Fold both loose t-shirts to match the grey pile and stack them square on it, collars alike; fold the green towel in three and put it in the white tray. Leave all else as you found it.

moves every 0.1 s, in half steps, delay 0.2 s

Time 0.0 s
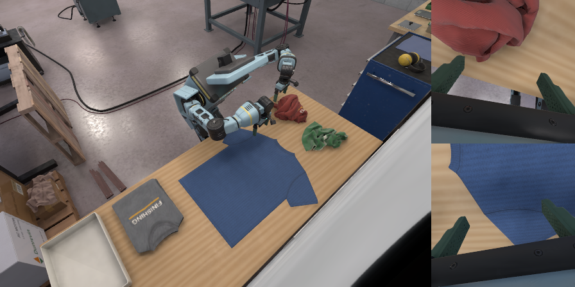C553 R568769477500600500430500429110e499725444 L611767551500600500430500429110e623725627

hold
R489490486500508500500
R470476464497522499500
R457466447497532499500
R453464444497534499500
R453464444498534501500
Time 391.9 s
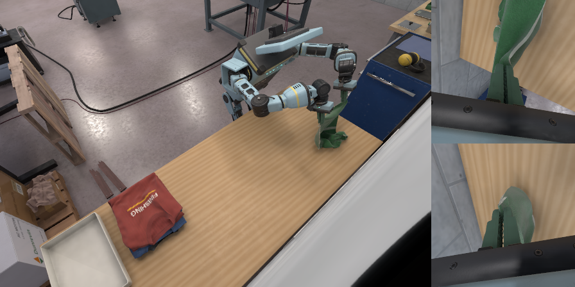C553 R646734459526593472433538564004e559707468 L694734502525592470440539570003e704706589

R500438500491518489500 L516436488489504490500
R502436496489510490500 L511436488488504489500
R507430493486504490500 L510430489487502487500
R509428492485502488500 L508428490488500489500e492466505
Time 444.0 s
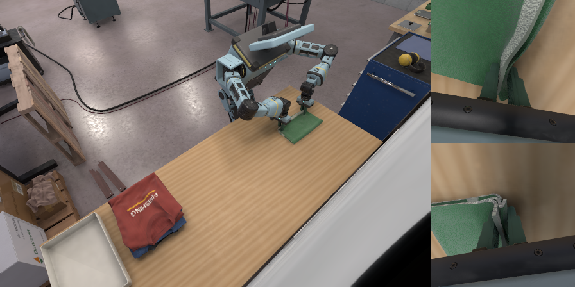C553 R612802505511598486439518577014e544722476 L661801543511598485439518577015e700721608

R497506502501500502493 L500508504503500501495
R498506501501500502494 L500508504503500501495
R498506501501500502495 L499506506
R497506502501500502495
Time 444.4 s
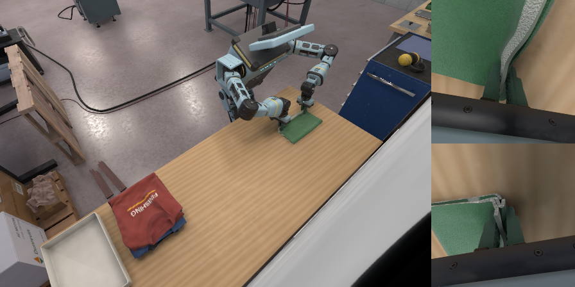C553 R612802505511598486439518577010e544722476 L661801543511598485439518577010e700721608

hold
hold
R498506501
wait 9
R499486498502500499500 L503492501
R502468496 L504476500
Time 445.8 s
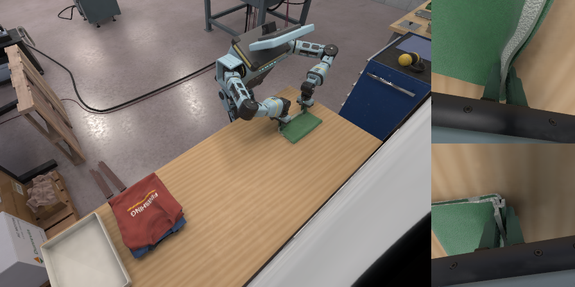C553 R612802505510598486439518577010e544722476 L661801543511598486439518577010e700721608

R505458492 L507464496
R507456493 L507460493
R511450488 L511452488499498498500
R513446483 L514446484
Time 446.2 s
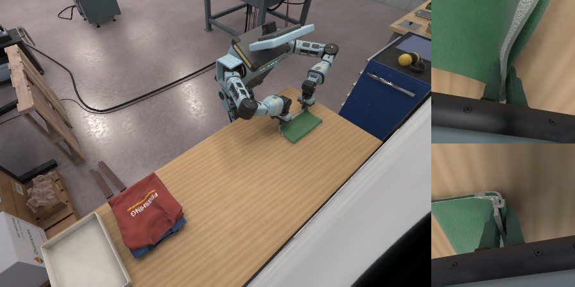C553 R612796504511599487439517577010e543719476 L661796543510599486439517578010e700718609

R513444480499500498500 L516444480499500498500
R515444479e497466502 L516446480e498464501
R516444480 L516444480499500498500
R516444480497500499500 L516442480498500497500
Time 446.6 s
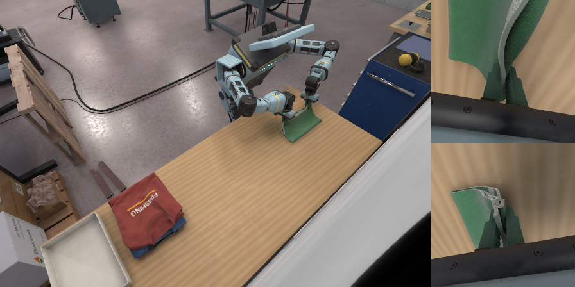C553 R615785501511598487439518577010e542713475 L664785540511598486439518577010e700713610

R516444480 L516444480
R516442480498500497500 L516444480
R516444480 L518444479499500498500
R513444483497502499500 L516442480496502498500
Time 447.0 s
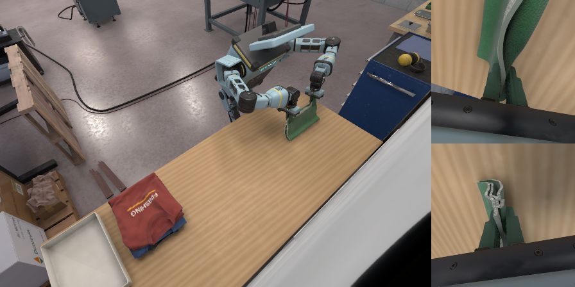C553 R618773496512598485439519577010e542707476 L667773535512598485439519577010e699707609

R502446496494510499500 L510446479495510496500
R489450512493518497500e495462508 L508450479495518496500
R481450519492522495500 L504450476493522497500
R481450519492522495500 L502450477492522495500
